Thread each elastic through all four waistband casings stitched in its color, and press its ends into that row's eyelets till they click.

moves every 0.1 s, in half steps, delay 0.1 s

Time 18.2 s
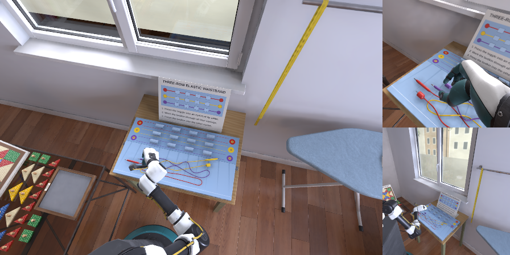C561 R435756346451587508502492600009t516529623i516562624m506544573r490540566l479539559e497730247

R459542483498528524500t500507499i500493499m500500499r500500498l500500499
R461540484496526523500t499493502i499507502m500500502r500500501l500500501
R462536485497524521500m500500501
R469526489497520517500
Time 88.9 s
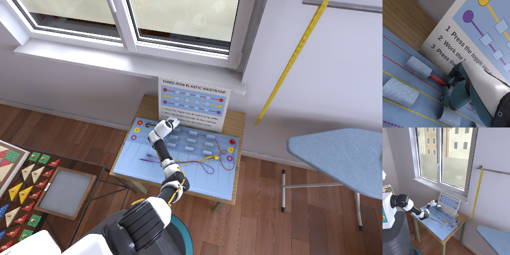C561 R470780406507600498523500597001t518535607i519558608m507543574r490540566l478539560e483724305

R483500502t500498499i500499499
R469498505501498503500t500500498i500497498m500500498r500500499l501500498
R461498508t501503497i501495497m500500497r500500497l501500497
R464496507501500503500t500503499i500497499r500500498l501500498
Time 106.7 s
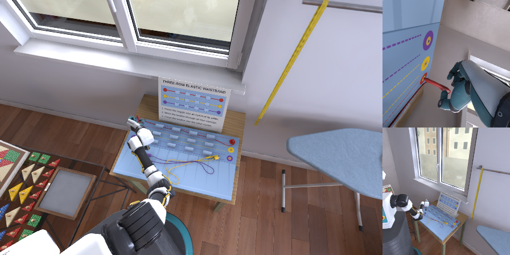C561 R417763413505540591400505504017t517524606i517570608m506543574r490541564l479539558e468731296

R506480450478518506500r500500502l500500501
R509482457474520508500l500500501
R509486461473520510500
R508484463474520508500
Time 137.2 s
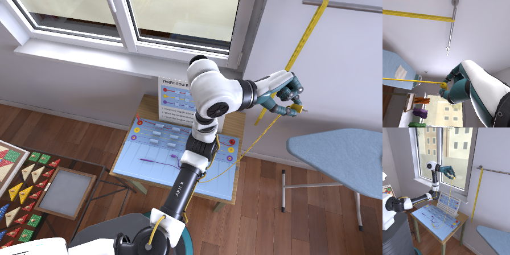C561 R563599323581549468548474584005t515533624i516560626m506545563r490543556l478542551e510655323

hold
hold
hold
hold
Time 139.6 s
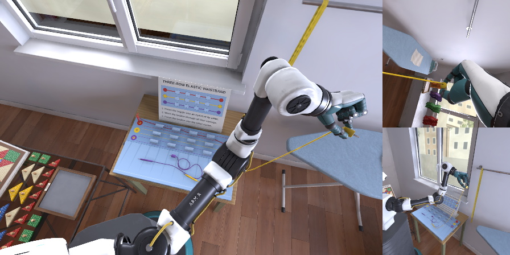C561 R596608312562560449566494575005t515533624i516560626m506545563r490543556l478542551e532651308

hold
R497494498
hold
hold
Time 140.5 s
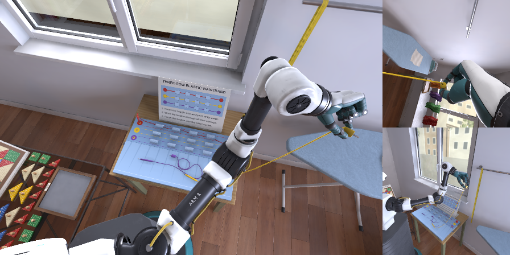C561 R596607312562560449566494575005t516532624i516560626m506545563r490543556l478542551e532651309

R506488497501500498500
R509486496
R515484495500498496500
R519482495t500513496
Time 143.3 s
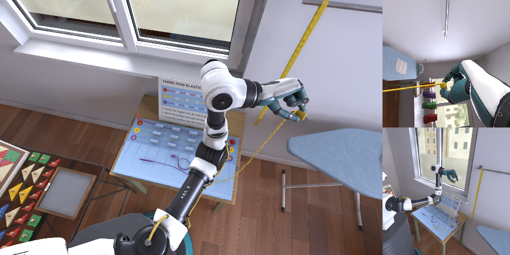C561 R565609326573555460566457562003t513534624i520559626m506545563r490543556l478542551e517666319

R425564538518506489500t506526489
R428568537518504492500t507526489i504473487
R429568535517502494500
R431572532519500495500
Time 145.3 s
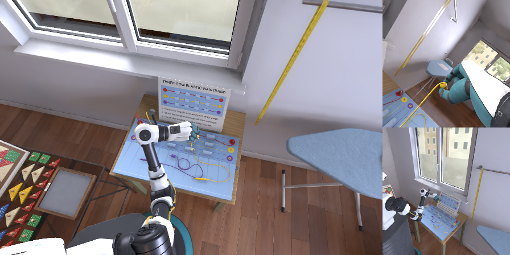C561 R506696353559580510580441511005t517533624i516560626m506545563r490543556l478542551e471726291

R536592509524504514500t500514496i503485495
R539594509523504516500t500517495i503483494
R542594508523502516500t501520493i503480492
R547590511523502516500t502522492i504478491
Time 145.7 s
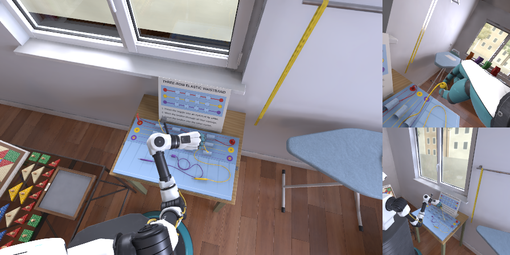C561 R516721356549584525587450498005t516533624i515560626m506545563r490543556l478542551e485732277

R553586512526504515500t503525490i505475489
R561580514526504515500t503527489i502472487
R566572517525504517500t507525489i496473486
R574568520527504518500t510526489i503473486
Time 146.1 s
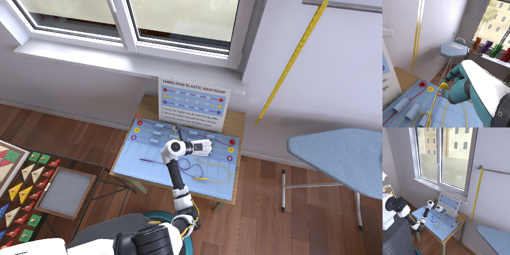C561 R529739361540583539592462487004t512534624i516559626m506545563r490543556l478542551e501731269

R576564521527504518500i504473487
R579566520527504518500
R579564520526504519500
R574562515526502519500
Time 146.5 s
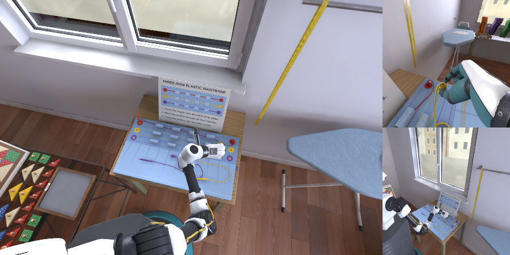C561 R544752365532579552595476479004t516533624i518559625m506545563r490543556l478542551e512728266

R568560514526502519500
R555552509524502518500
R543544506521502516500
R527528502515500511500
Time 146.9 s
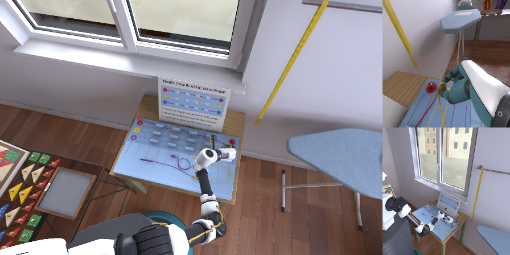C561 R557765369522572566596494474004t516533624i518559625m506545563r490543556l478542551e520723264

R515516502509500508500
R504506500t504524490i502477489
Rt503516495i500485494
R498496499t503512496i500488496
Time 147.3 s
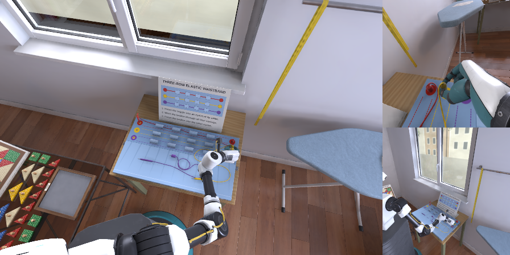C561 R560769369519569570597500474004t517533624i516559625m506545563r490543556l478542551e522722264

hold
Rt498513496i502486495
hold
hold
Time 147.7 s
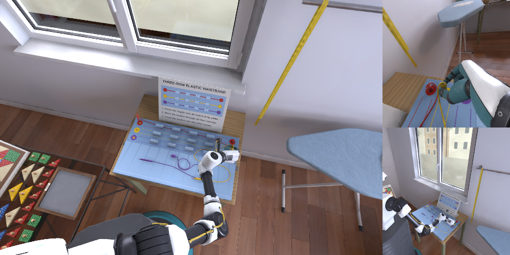C561 R560769369519569570597500474005t517533624i516560626m506545563r490543556l478542551e522722264

R499498502
hold
hold
R498496499
hold
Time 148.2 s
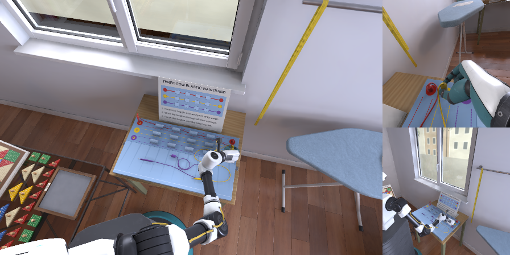C561 R561769369519569570597500474005t515532624i516560625m506545563r490543556l478542551e522722264

R497500498
R496506495
R496510495
R498508496
R498506499
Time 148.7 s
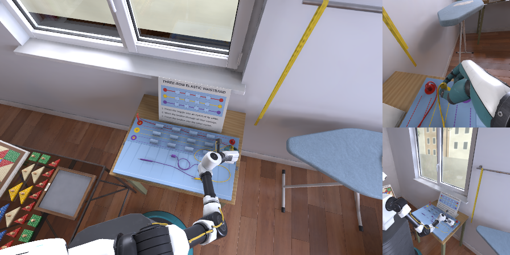C561 R560771369519569570597500474005t515532624i516560625m506545563r490543556l478542551e521723264

R500502500
R500502500
R498502499
R498502499
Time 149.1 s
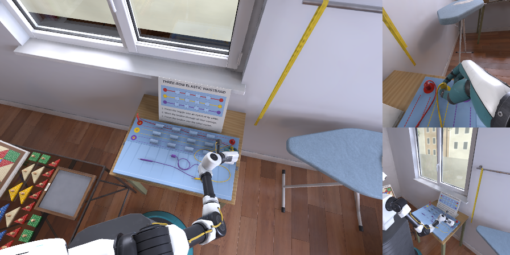C561 R560772369519569570597500474005t515532624i516560625m506545563r490543556l478542551e520723264

R498504499
R498506499t502516495i503484494
Rt502519494i504481493
Rt502522492i504478491
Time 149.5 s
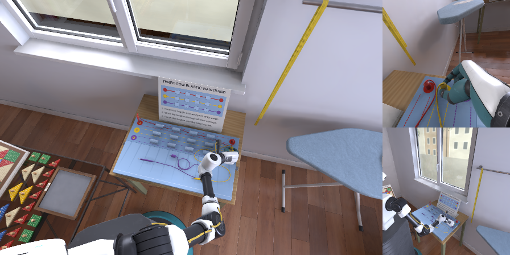C561 R560773369519569570597500474005t516532624i516559625m506545563r490543556l478542551e520724264

Rt501525491i503476490
R498500499t502527489i502474488
Rt503532486i504470484
R498504499t504535483i506465481
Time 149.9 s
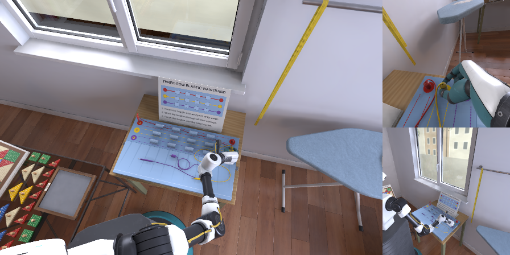C561 R560773369519569570597500474004t516533624i517559625m506545563r490543556l478542551e520724264

R498510499t505536482i507465480
R497514498t504536482
R497514498
R497516498
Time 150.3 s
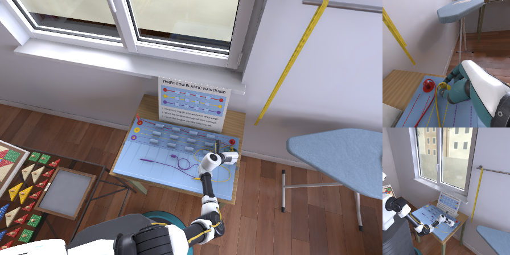C561 R560774369519569570597500474004t516534624i516559625m506545563r490543556l478542551e519724265

R498518496
R498520496
R497522498
R497516498
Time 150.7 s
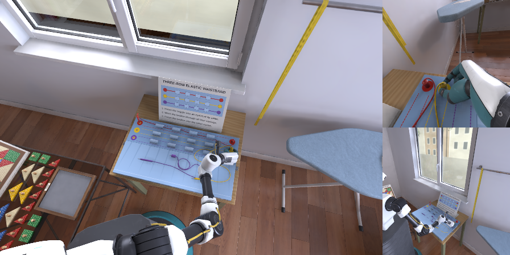C561 R560776369519569570597499474004t517534624i516559625m506545563r490543556l478542551e518725265

hold
R497510498
R498504499
R498504499
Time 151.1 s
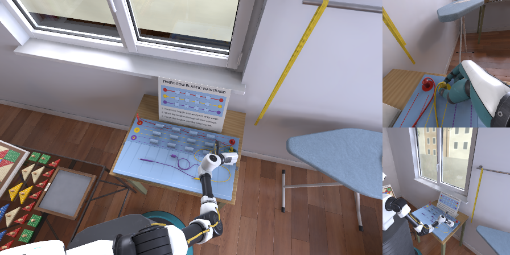C561 R560776369519569570597499474003t517534624i516559625m506545563r490543556l478542551e518725265

R497504498
hold
hold
R498498499
R498494499t501527489i505472487
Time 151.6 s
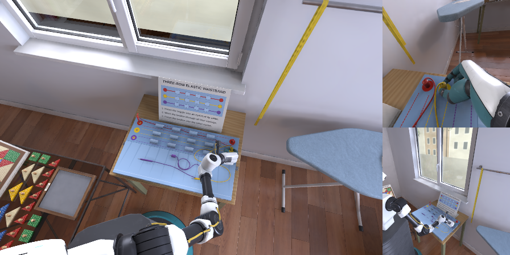C561 R560776369519569570597500474004t517534624i516559625m506545563r490543556l478542551e518725265

Rt501510497i502490497
R498498499t501499500i500501500
Rt501497500i499503500
Rt500496500i499505500
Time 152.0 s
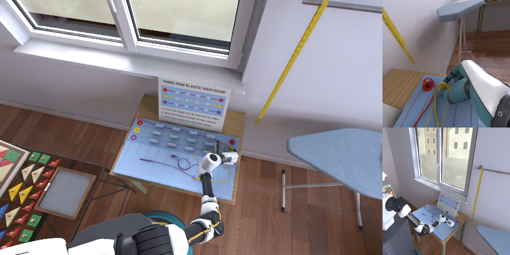C561 R560776369519569570597500474007t516531624i516561626m506545563r490543556l478542551e518724265

Rt499492500i499509500m500499505r500498504l500500503
R498494499m500499504r500499504l500499503
R498488499t499496500i500504500m500499507r500498507l501498506
R498480499m500500504r500499504l500499503
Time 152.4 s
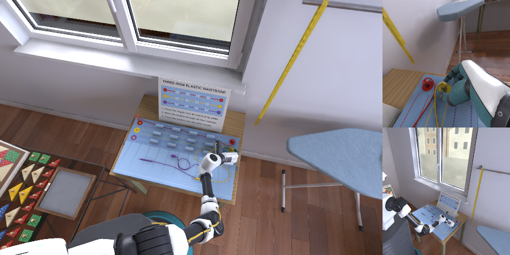C561 R560776369519569570597500474017t516525624i515569626m506544566r490542559l478541553e518724265

R498474499m500501504r500500503l500500503
R498470499t500501500m500500502r500500502l500500502
R498456499m500500502r500500502
R498444499m500500502r500500502
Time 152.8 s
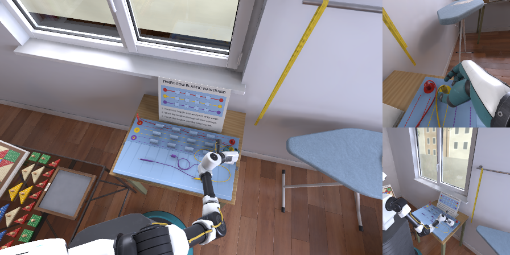C561 R560770369519569570597500474018t515524624i515570626m506544571r490541564l478540558e522722263

R498452499m500500502r500500502l500500501
R500466500m500500502
R500482500
R498492499l501499501
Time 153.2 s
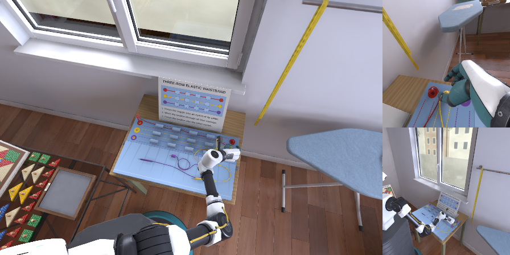C561 R560762369519569570597500474017t515524624i515570626m507544573r490541566l478540559e526719263

hold
hold
B500500495
B500500483
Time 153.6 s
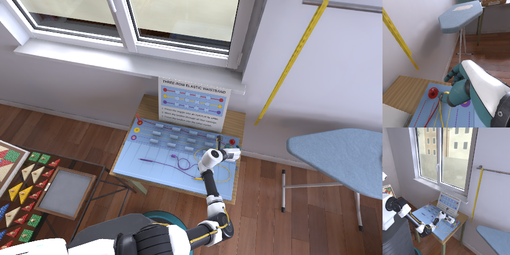C561 R561761369519569570597500474017t515524624i515570626m507544574r490541566l479539560e527719262

R498496499 B500500473
B500500475
B500500486
hold
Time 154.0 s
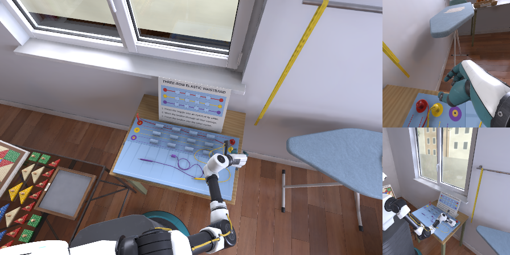C561 R570761359523569568595500467017t515525624i515570626m507544574r490541566l479539560e529719256

hold
hold
hold
hold
hold
